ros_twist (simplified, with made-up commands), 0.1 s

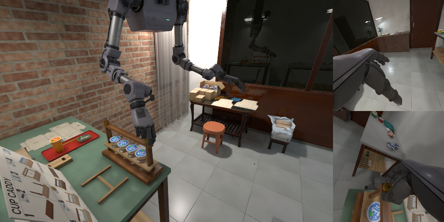R 388 -414 1010, 2 -1 -100, 94 -35 2, 32, tips 15 23 124, 23 70 125, 5 70 125, -11 40 65, -27 38 59. L 457 353 1050, 44 -22 -87, -75 -62 -23, 96, tips 15 12 123, 26 -105 124, 5 -106 125, -16 -106 122, -40 -102 103. Base. Camera 825 -750 1380, -64 66 -40, 73 69 -3

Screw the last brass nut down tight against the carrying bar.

right_twist: {linear: {x: -0.006, y: 0.000, z: 0.000}, angular: {x: -0.03, y: 0.03, z: 1.83}}
right_gripper: {position: 0.033}
right_thumb: {thumb_x: 0.000, thumb_y: 0.000, thumb_z: 0.000}
right_index: {index_x: 0.000, index_y: 0.000, index_z: 0.000}
right_middle: {middle_x: 0.000, middle_y: 0.000, middle_z: 0.000}
right_ring: {ring_x: 0.000, ring_y: 0.000, ring_z: 0.000}
right_little: {little_x: 0.000, little_y: 0.000, little_z: 0.000}
left_twist: {linear: {x: 0.000, y: 0.000, z: 0.000}, angular: {x: 0.00, y: 0.00, z: 0.00}}
left_gripper: {position: 0.096}
left_thumb: {thumb_x: 0.000, thumb_y: 0.000, thumb_z: 0.000}
left_index: {index_x: 0.000, index_y: 0.000, index_z: 0.000}
left_middle: {middle_x: 0.000, middle_y: 0.000, middle_z: 0.000}
left_ring: {ring_x: 0.000, ring_y: 0.000, ring_z: 0.000}
left_little: {little_x: 0.000, little_y: 0.000, little_z: 0.000}
cmd_vel: {linear: {x: 0.000, y: 0.000}, angular: {z: 0.00}}
